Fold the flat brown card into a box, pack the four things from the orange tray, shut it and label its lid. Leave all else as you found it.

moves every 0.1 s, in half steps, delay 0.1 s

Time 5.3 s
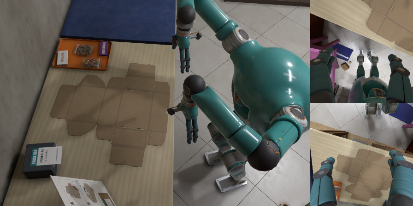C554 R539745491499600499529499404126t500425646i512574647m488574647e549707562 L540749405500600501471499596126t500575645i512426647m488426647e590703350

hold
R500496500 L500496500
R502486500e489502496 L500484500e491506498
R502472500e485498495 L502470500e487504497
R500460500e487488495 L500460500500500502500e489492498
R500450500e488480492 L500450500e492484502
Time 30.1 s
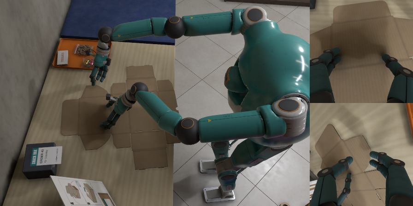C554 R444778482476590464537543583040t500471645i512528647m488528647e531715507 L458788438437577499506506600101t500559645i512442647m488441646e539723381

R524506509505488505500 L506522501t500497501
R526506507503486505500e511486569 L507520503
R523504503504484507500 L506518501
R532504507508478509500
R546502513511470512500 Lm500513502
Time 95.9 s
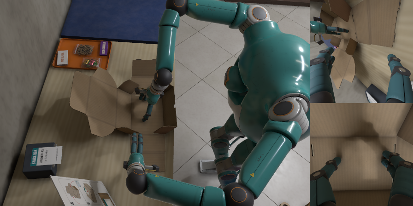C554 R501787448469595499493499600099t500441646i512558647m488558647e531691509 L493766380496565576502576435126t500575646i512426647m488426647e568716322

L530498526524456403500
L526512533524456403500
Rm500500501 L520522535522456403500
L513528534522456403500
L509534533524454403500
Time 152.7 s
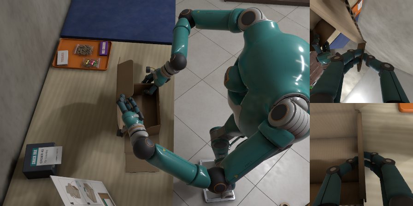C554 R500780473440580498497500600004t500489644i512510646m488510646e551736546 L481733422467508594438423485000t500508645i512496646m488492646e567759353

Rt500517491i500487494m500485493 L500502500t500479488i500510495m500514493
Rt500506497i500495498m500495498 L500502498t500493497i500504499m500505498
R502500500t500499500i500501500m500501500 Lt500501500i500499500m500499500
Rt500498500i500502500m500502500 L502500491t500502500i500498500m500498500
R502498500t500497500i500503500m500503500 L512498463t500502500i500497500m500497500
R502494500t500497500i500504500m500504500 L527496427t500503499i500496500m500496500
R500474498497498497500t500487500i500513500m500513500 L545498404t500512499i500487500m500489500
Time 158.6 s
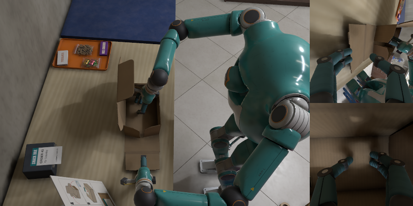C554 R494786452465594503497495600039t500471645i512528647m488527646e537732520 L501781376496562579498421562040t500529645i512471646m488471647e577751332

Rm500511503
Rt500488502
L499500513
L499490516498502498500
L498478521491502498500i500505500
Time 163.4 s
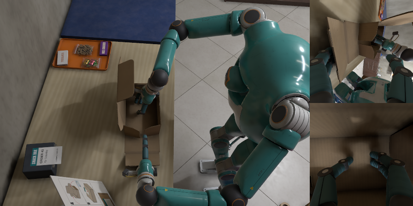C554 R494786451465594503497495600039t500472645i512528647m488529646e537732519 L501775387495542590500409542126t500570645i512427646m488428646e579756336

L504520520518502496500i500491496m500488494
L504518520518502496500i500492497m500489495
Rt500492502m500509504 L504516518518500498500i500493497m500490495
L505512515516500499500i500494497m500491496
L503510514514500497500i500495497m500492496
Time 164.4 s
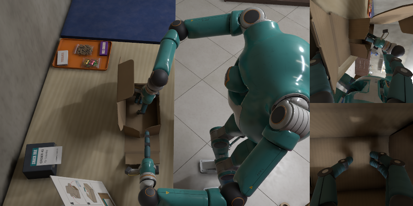C554 R494786452465594504497495600040t500471645i512528647m488528647e537732519 L503773393495524597500403524126t500570645i512424644m488424644e581762340

L500500508510500500500i500507502m500502501
L500500508508500498500i500508502m500503501
L500500508506500499500i500507502m500506502
Rm500511502 Li500506502m500506502
L497502505i500506502
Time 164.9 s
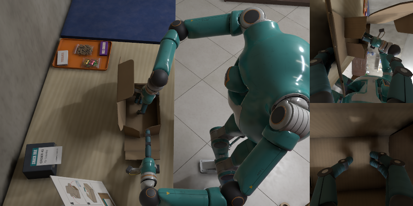C554 R494786451465594504497495600040t500471645i512528647m488528647e537732519 L504772394495518598499402518124t500570645i512429646m488428646e581763341

Rt500494501 Li500506502
Li500505502
hold
hold
Rm500510503 L496506517504502499500t500496500i500503501m500505500
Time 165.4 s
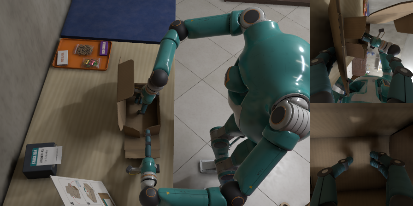C554 R494786451465594504497495600039t500472645i512528647m488529646e537732519 L504772395495519598499402519122t500570646i512431647m488430646e581763341

L494508530506502501500t500488500i500501500m500513500
L495502534m500501500
Rt500494502 L496492528t500492500
Rm500510503 L495476524t500495500i500499500e498506511
L495462526t500496499e498502509
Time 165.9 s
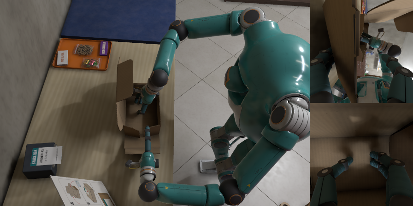C554 R494786451465594504497495600039t500472645i512528647m488529646e537732519 L504770402496516599500401516111t500557646i512429646m488430645e580765344

Rm500509503 L498456531501500504500t500496500
L500454539503500512500t500496500i500505502
Rt500491502m500506502 L501462543501500514500t500501501i500514505m500515505
Rm500503501 L501470545501500514500t500490502i500526508m500526508
Rt500485504m500500501 L499478541503500512500t500478501i500536510m500537509
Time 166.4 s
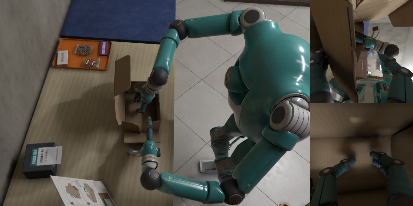C554 R493785451464593503497496600036t500479642i512528647m488537648e537731520 L504762408494520598507402521115t500552647i512418641m488420642e581765344

Rt500483505m500496500 L497484533506500509500t500475499i500539510m500539509
Rt500485506m500500499 L494490518509502504500m500535507
Rt500492504i500496499m500494497 L492498502510502500500t500493499i500532506m500531505
Rt500496503i500493498m500490497 L488504484511502496500t500499500
Rt500498503i500491498m500487498 L488510464510502492500t500498499i500527503m500526502
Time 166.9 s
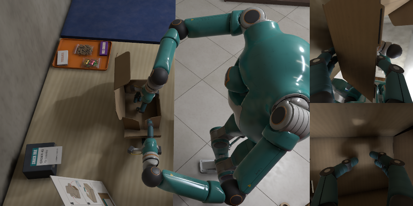C554 R493784451464593501496497600030t500485639i512524646m488540647e537731520 L504763407494521598506402521072t500528646i512438649m488440648e581765344

L487512448500500490500t500497498i500525501m500524500
Ri500497500 L489512441490500490500t500490496i500532497m500532496
Rt500497503i500501501m500490500 L492510444484500493500t500525500i500504496m500502497
R504524501500500498500t500488503i500509502m500493502 L497516449483500496500i500491496m500489498
Rt500488504m500493503 L499516459485500497500i500484497
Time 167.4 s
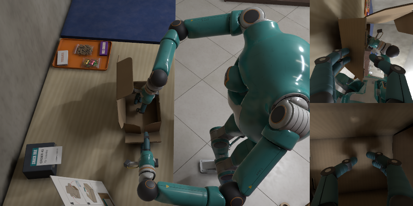C554 R493787452465593505496493600028t500481642i512521646m488533645e537732519 L502767393496530595499404530069t500542646i512456647m488457647e579758338

Rt500486504m500493503 L498514470489500498500i500492499m500493500
Rt500486503m500492502 L499510484t500503500i500498500
Rt500485503m500492502 Li500500501
Rt500485503m500492501
Rt500486503m500491501
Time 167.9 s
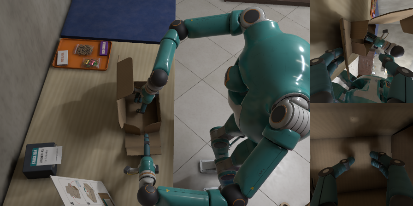C554 R493786453465593505497493600038t500474644i512527647m488531647e537732519 L503769389496534594499406534085t500551645i512449646m488450647e579757336

Rt500486503 L496502493498500500500t500495500i500505500m500504500
Rt500486503m500491501 L504502460492498500500t500488500i500513500m500511500
Rt500486503m500490500 L510494430484496499500m500511500
Rt500486503 L505460448471502508500t500495500i500504500m500504500e504462462
Rt500486502 L497428488462514523500t500505500i500502500m500502500e480450474
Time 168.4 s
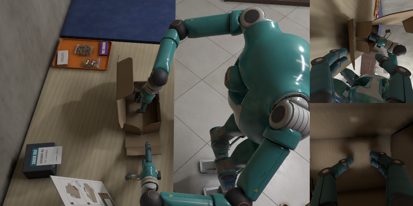C554 R494786453465593505497493600039t500473645i512527647m488530648e537732520 L505765379494545589501411545064t500541645i512460646m488459647e581752330

Rt500485502m500490499 L489442517466530540500t500498500i500502500m500503500
Rm500489499 L487478525475544555500t500488499i500509500m500509499
Rt500486502 L487504527483550563500t500497500i500502500m500502500
Rm500489499 L486512530485552565500t500493499i500505499m500505499
L487520535487552562500t500503500i500497500m500497500
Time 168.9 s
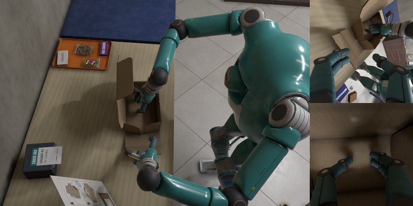C554 R493786453465593505497494600040t500471645i512527647m488529647e537732520 L502759385497563577560439552055t500536645i512465646m488465646e574746331

Rm500489498 L486526542487552562500
Rt500486502 L487538554487552564500
Rm500488498 L488552568487552562500
Rt500485503 L489564582489544552500e495538542
L489566584492532539500e496540546
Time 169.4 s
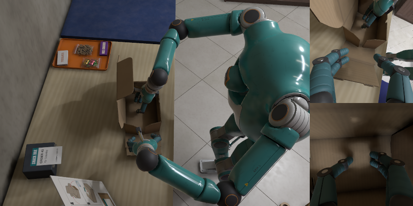C554 R493786453465593504497494600039t500471645i512527647m488528647e538732520 L500770402494570571598490518059t500538645i512462646m488462646e571752338

Rt500486503 L492548559496518521500
L495522526
L495506505
hold
hold
Rm500491499
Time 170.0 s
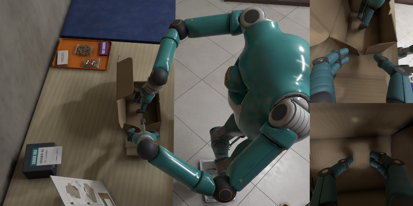C554 R493786453465593504496495600038t500472645i512527647m488527647e538732520 L499776411493571570599500510059t500538645i512462646m488462646e570755343

Rt500486503
hold
L497504497
Rt500486502
L497502497
Rm500492499
hold
Rt500487503
L497506513t500509500i500492500m500492500
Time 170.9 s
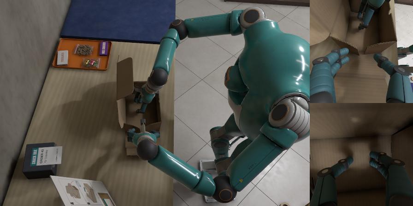C554 R493786453465593504496494600038t500472645i512527647m488527646e538732520 L499776410493571570599500510059t500538645i512462646m488462646e571755343

L498510537t500513500i500487500m500487500
Rm500493499 L499510551i500489500m500489500
L495506552i500493500
L495502552t500503500i500496500
L494502548i500497500
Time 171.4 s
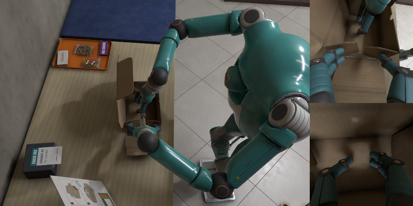C554 R493786453465593504496495600037t500473645i512527647m488527646e538732520 L499777421493571570600500510083t500551645i512450647m488450647e568756348

Rt500486502 L494502546
L492502539t500502500
Rm500494500 L495502532
L495504526e496508519
Rm500495500 L496504517
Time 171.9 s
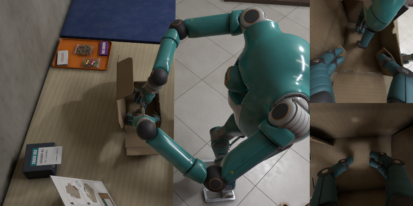C554 R493786453465593504496495600038t500472645i512527647m488527646e538732520 L499777432493571570600500510085t500552645i512449647m488450646e564757354

hold
L497502486
L500504463i500499500
Rm500496501 L502504442i500500499
L502504434i500500499
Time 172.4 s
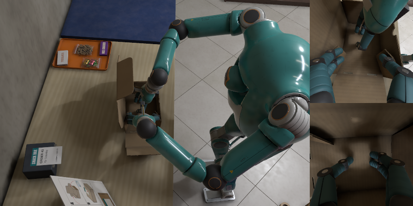C554 R493786453465593504496495600038t500472645i512527647m488527646e537732520 L499777428493571570600500510085t500552645i512449647m488450646e566757351

L501502428i500499500
Rt500487503m500496501 L504502423i500499500
L505482417503490487500e522490460
Rm500497501 L505446409509474467500t500499500i500501500e512478461
L505424407514460450500
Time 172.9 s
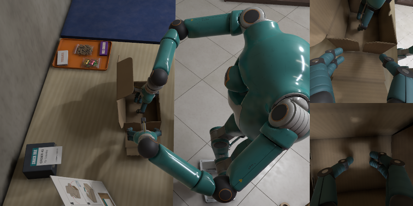C554 R493786453465593504497494600038t500472645i512527647m488527646e537732520 L500774408493570571599493516086t500552645i512449646m488450646e572754340

L506422413516452439500
L508436425516448433500
Rm500497501 L512450440518446431500
L512462452519446428500
Rm500498501 L513468456519444428500
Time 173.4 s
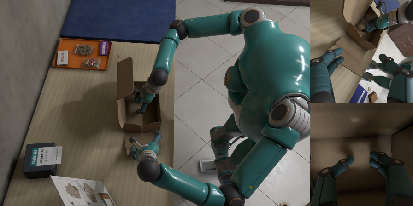C554 R493786453465593504497494600038t500472645i512527647m488527646e537732520 L503756388497561580561438549085t500552645i512449646m488450646e575746330

L512482452518446433500
L513504446516452439500e536504478
L509514455511466457500
L501510477506484478500
Rm500499501
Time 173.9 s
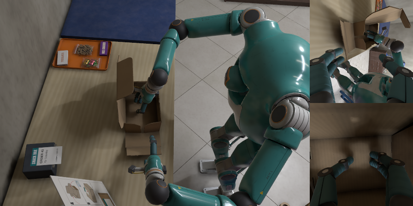C554 R493786453465593504497494600038t500473645i512527647m488527646e538732520 L507753376492552585501415552085t500552645i512449646m488450646e583746325

Rt500486503
hold
L498502498
R503528497 L498508498t500496500i500505500m500504500
R503518503m500499501 L495538495508500500500t500488500i500513500m500512500
R504506507t500486502 L491572496516502501500i500513500m500512500
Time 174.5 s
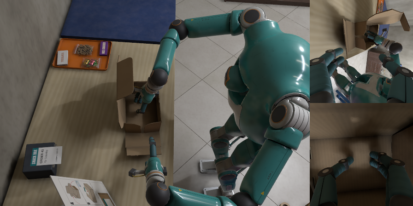C554 R493786453465593504496495600038t500472645i512527647m488527647e538732520 L507754376492551586500414551081t500549645i512452646m488452646e583748326

R506494511503498497500 L489582504522502497500t500492500i500513500m500512500
R509488512506496499500m500502500 L490574519522500495500t500496500i500505500m500505500
R507496513504496501500t500499500 L491556535518500496500t500496500i500505500m500505500
R506514511502496502500t500508499 L492538549512500497500t500496500m500504500
R504526509502498500500t500510499 L492524559t500495500i500503500
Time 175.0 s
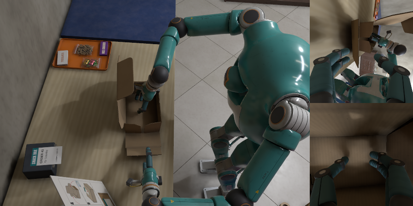C554 R495785455465594505494492600049t500461647i512527647m488527647e538731523 L504772381494535593498406535056t500538645i512466646m488465647e582757334

R501526504t500508499 L494512559t500497500
R501526506t500507499 L497486544502500500500t500489498i500508499m500508499
Rt500507499 L498462529504500501500t500496500i500503500m500503500
L497452525508500500500t500501500i500499500m500499500e495506507
Rt500507500 L496452528512498499500t500504501i500497501
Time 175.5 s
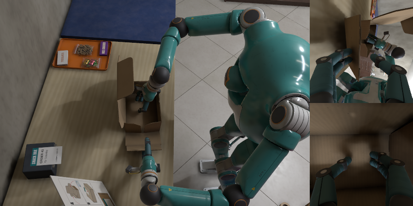C554 R495786455464593503493494600043t500468645i512527647m488528647e538731523 L504768393494532595498405532042t500530645i512470646m488471646e581759337

L496456538516500501500
Rt500508500 L496456548517500502500i500499500
Rm500499499 L494462557519500502500
Rt500508500 L493466563521500502500i500501500
Rt500506500 L494474569523500501500
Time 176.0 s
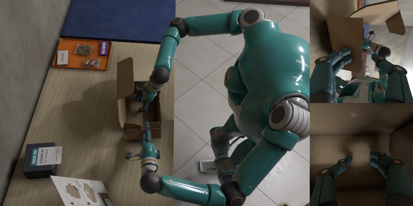C554 R495786455464593503493494600038t500473645i512527647m488528646e538732524 L503756405493517598499401517049t500533645i512467647m488468646e579763344

Rt500502501 L494482567525500501500
Rt500499501 L495494542516500501500i500501500
Rt500496502m500500501 L497500515
Rt500494502
Rt500493502
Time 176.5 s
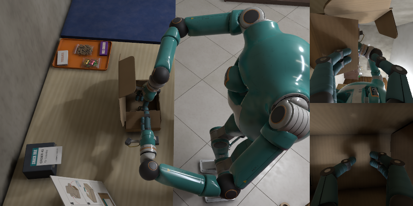C554 R495786456464593504493493600032t500478644i512527647m488528646e538731524 L502752416493504600500400504048t500533645i512468647m488468646e579767350

Rt500491502
Rt500490503
Rt500489503m500501501
Rt500488503 L498502502
Rt500486503
Rt500485503m500502501
Rt500484504m500503502 Lm500500501
Rt500484504m500504502
Rt500483504 L503516503500500502500t500495500i500505500m500508500
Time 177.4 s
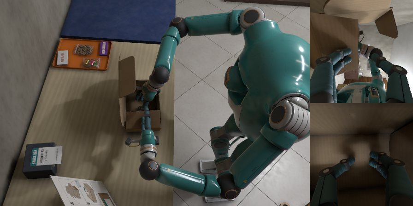C554 R495786456464593505493492599033t500476644i512527647m488525646e538731524 L502752416493504600500400504048t500533645i512468647m488468647e579767350

Rt500482503m500506501 L510540510499500506500m500505500
Rt500481503m500506501 L510554510496500511500t500495500i500505500m500506500
Rt500480503m500506501 L505554505491498514500t500495500i500504500m500504500
Rt500480503m500505501 L502548500483498516500t500495500i500504500
Rt500480503 L502540502477498517500t500493498i500504499m500503499
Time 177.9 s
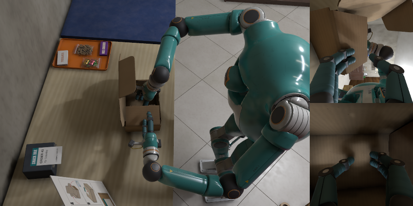C554 R495786457464593505493492600037t500474644i512527647m488528647e538731524 L505764418492510599511401511028t500525646i512478646m488481646e583770351

Rt500479503 L501528506464492522500t500485495i500510498m500508498e513498483
Rt500478503 L503516514448486525500t500500501i500499501m500496501
L503506516436482528500t500504502i500496502m500493502
L504500518432478527500m500491503e493470459
L501498516436474524500t500504501m500497501e480472476
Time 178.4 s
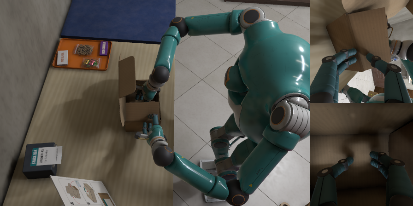C554 R495786457464593505493493600040t500472644i512527647m488530647e538731524 L506768421473551582528423558026t500521645i512479647m488478647e584765342

Rt500480503m500501500 L501498514441472521500i500499500e472476494
Rm500501500 L498498511458476515500e472484504
Rm500499500 L495500505479488509500t500502501
L496504499494496501500
Rt500481503m500497499
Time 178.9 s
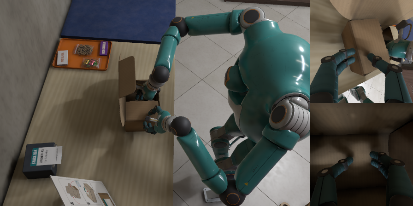C554 R495786457464593504493493600040t500472645i512527647m488531647e538731524 L506768422455569557525448582029t500524646i512478647m488477647e580762341

L496504499t500501500
hold
R501514496t500482503 L496504501498500500500
R501496496 L496504501494498501500
R502488498t500483503 L496504501492496502500
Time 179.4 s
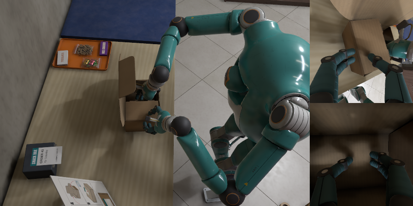C554 R495786456465594504493493600047t500464647i512527647m488528646e538731524 L506768422454569556524450583030t500525646i512478647m488477647e579762342

R498488502502500500500t500491501 L497504503492494502500t500499500
R498492511498500500500t500509499 L499504504491494504500
R500502518496500499500t500514498 L501506504489494504500t500498500
R500512518496500499500t500513498 L500508502482490504500t500498500
R500518508 L499510504474484504500
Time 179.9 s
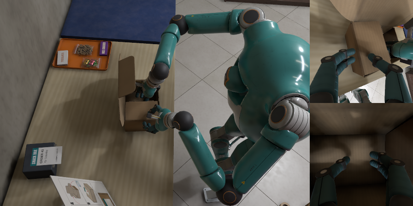C554 R495784459465594503493495600043t500467646i512527647m488528646e539730528 L506768423449573546521459589030t500525646i512478647m488477647e576761344

R498522502t500504499 L495514507466476505500t500497500
R500522500 L493520508462472506500
R500520502 L494524510460468503500e439474550
L492530510457468499500t500498499e429456550
R499520504m500499501 L491534506467474499500e441456537
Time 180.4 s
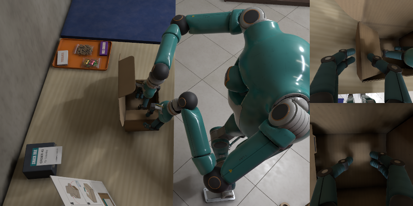C554 R495786459464593502493495600040t500471645i512527647m488529646e539731528 L505773424440580505499492600028t500522646i512478647m488477647e562755355

L495536503484488499500e470470511
Rt500500501 L498542498e488482492
Rt500500501 L498538498e491482488
L498528498500500498500e494486489
Rm500498501 L497516497
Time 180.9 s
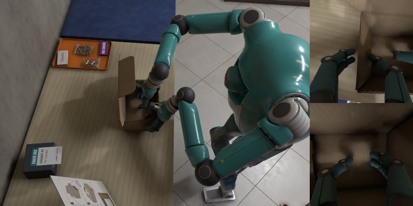C554 R495786459465594502493495600040t500471645i512527647m488529646e539731528 L504781425439579496493500600029t500524645i512478647m488477647e557749355

Lt500498500
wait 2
Rt500498501i500502500m500499501 Lt500499500i500505500m500505500
Lt500499500
Ri500501500m500500502 Lt500499500i500505500m500505500
Lt500499500i500506500m500506500
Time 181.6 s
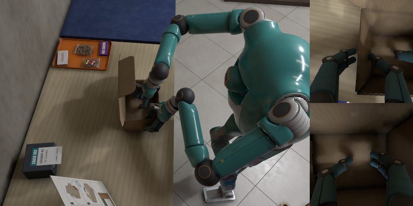C554 R495786459465594502493495600041t500471645i512529647m488528646e539731528 L505781425439579496493500600027t500525646i512482647m488481647e557749355

Rt500497501 Lt500499500i500505500m500506500
Li500506500m500506500
Li500506500m500503500
R500522502500500498500m500501501 Lt500493498i500504498m500504498
Rm500502501 Lt500482494i500510495m500511495
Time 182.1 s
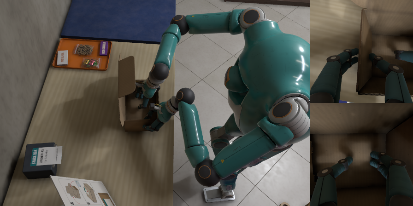C554 R495786459465594502493495600041t500471645i512529647m488528647e539731528 L505781424439579496493500600022t500526646i512487647m488487647e557749355

Lt500473489i500517491m500518491
Lt500473488i500519491m500519491
Lt500474489m500519492
Rt500496502 Lt500476489i500518492m500518492
Rm500502502
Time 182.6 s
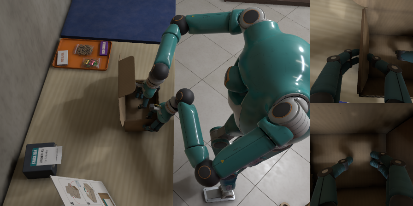C554 R495786459465594502493495600041t500471645i512529647m488529646e539731528 L504782424440580495493500600013t500520644i512490645m488490645e557749355

R499512504
R499496504t500495501
R504468501
R515434495t500498500m500502500
R525416493t500502499m500500499
